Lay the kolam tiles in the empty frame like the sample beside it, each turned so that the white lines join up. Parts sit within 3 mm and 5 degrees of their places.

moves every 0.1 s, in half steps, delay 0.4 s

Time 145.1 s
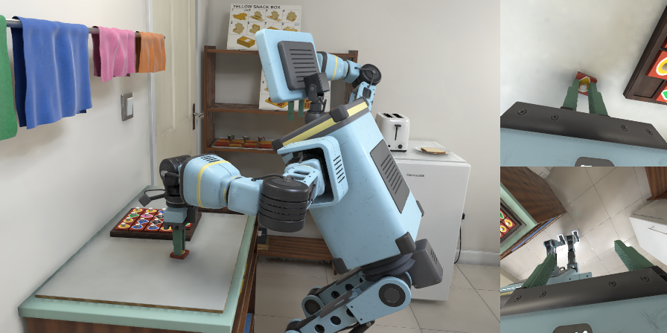C516 R551569682500600499543501590110e623529703 L461631500500600500509500600019e522577452

hold
L500488500500504500500
L500472502500512500500
L499460508500530500500
L500458518500548500500
L497466530500556500500
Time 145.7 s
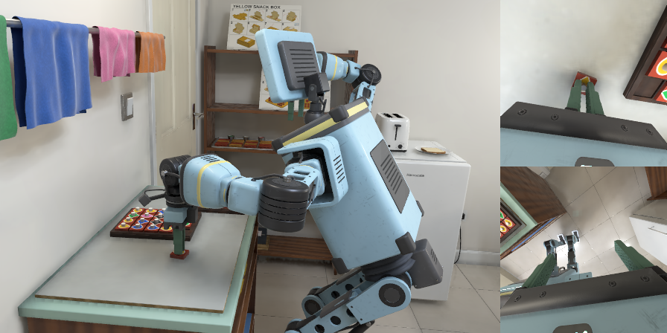C516 R551569682500600499543501590110e623529703 L461630500500600500510500600010e522577452

L495478541500556498500
L496488545498556500500
L494494547500556500500
L494498549500556500500
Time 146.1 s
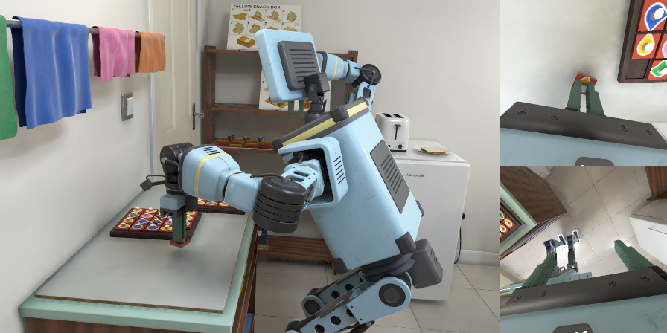C516 R551569682500600499543501590110e623529703 L461622502500600500536500593011e521578453

L494500549500556500500
L494500549500556500500
L496502549500556500500
L496508549500556500500
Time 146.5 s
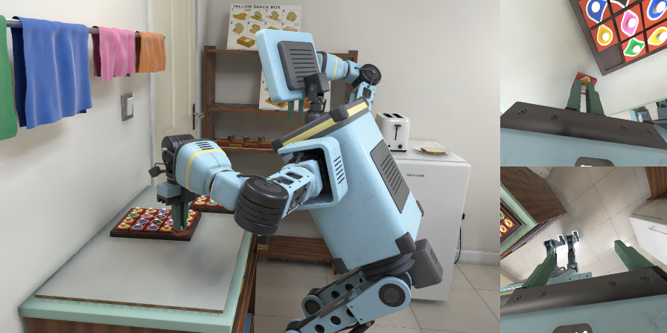C516 R551569682500600499543501590110e623529703 L460620513500600500572500569011e511580456

L496512543500554500500
L496516526500534500500
L499520510500514500500
hold
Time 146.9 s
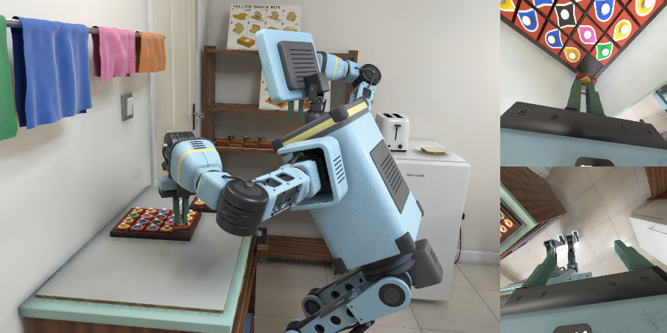C516 R551569682500600499543501590110e623529703 L459620523500600500595500532011e502583461

hold
L500500500
hold
L500502500
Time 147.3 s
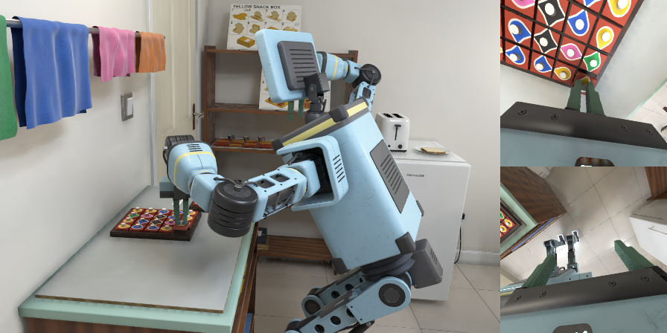C516 R551569682500600499543501590110e623529703 L458624528500600500599500511011e496585464

L500506500
L500510502500498500500
L500512502
L500514500
L500514500
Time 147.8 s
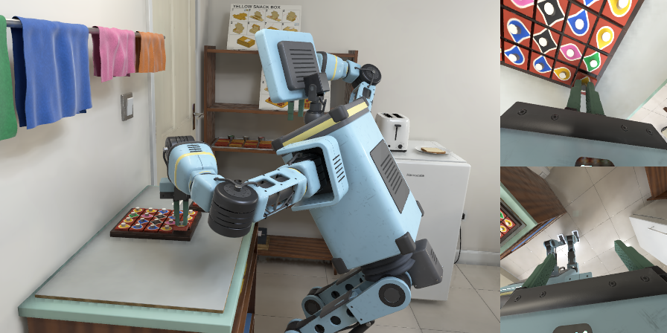C516 R551569682500600499543501590110e623529703 L458624528500600500599500511011e497585464

L500510500
L500506500
hold
hold
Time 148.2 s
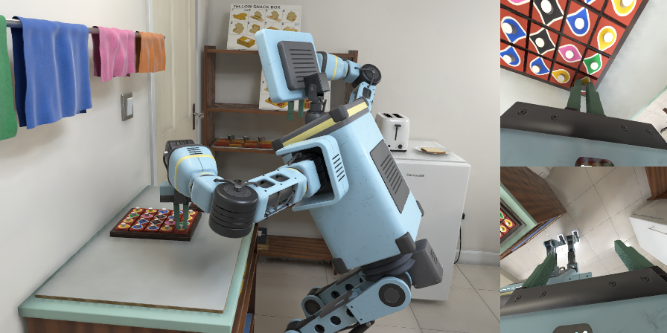C516 R551569682500600499543501590110e623529703 L458627529500600500599500512011e497585464

L500500500
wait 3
L500500500500500500510
L500500500500500500509
hold
hold
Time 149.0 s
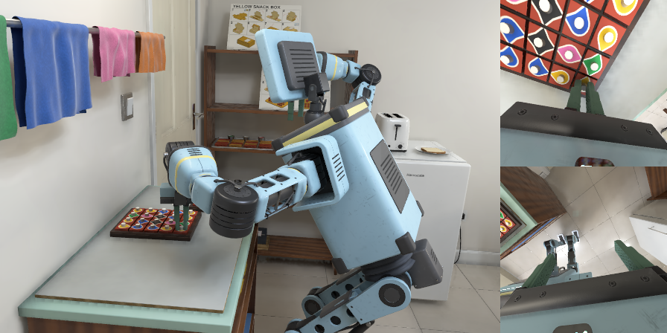C516 R551569682500600499543501590110e623529703 L458628529500600500599500512011e497586463

L500496500
L500484500
L502464500500500500540
L508436499
L516416497
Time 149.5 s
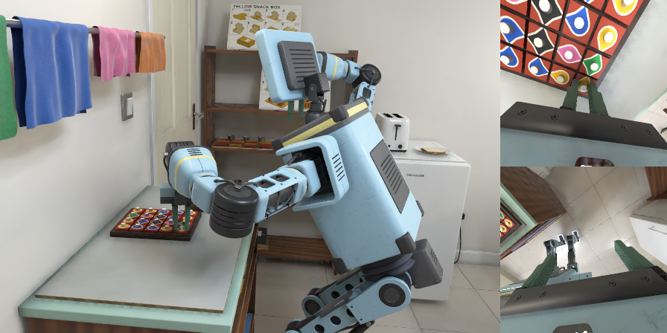C516 R551569682500600499543501590110e623529703 L458628529500600500599500512020e497586463

L526410498
L528420498
Re502500500 L524448496e496484502
L520470498e504482500
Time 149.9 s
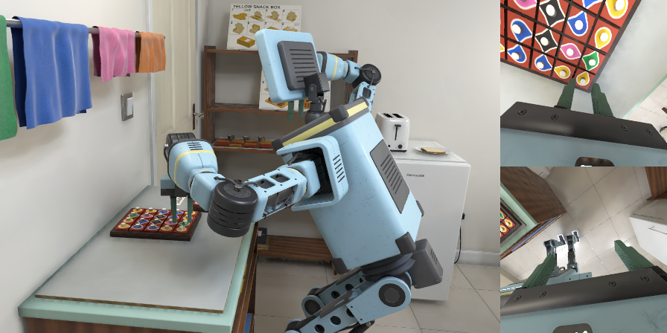C516 R551569682500600499543501590110e623529703 L459619529500600500599500512038e496585464

Re500498500 L518476498e506480496
Re500502500 L516478499e508478495
L518478498e510480495
Re500498500 L520478498e510480495
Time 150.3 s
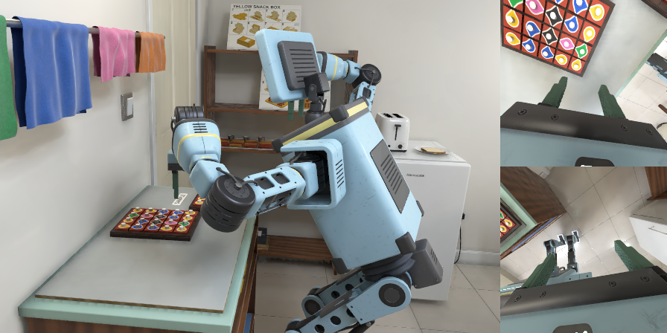C516 R551569682500600499543501590110e623529703 L464603528500600500599500512060e494582466

L522480498e512482495
L520480498e512486495
L516486499e510488495
L510490499e504494498
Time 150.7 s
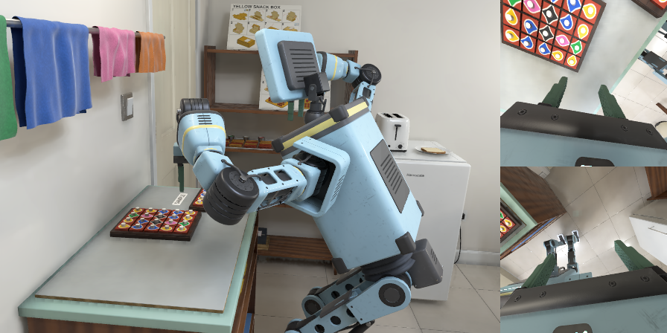C516 R551569682500600499543501590110e623528703 L468598528500600500599500512060e496578465

L504496500e504496498
hold
hold
L500500500
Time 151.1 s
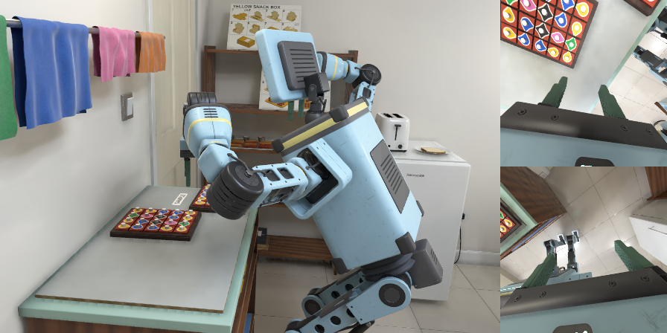C516 R551569682500600499543501590110e623529703 L472594527500600500599500512060e498574464

hold
hold
hold
hold
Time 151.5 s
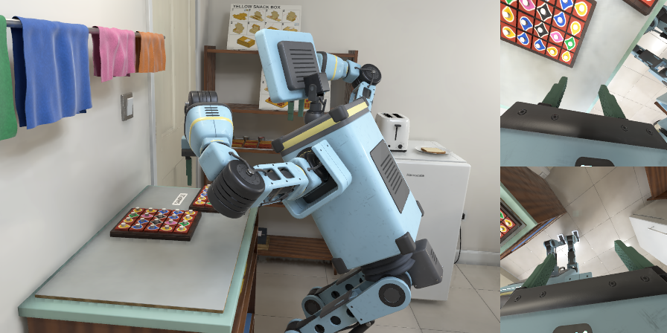C516 R551569682500600499543501590110e623529703 L473593527500600500599500512060e498574464

hold
hold
hold
hold
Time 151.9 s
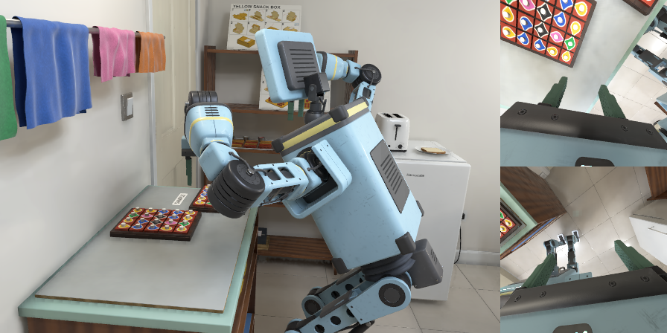C516 R551569682500600499543501590110e623529703 L473593527500600500599500512060e498574464

hold
hold
hold
hold
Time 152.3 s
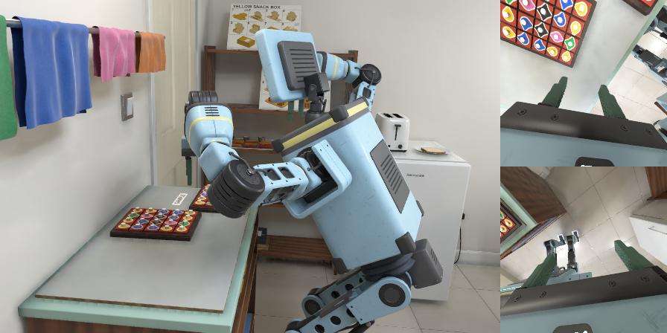C516 R551569682500600499543501590110e623529703 L473593527500600500599500512060e498574464

done
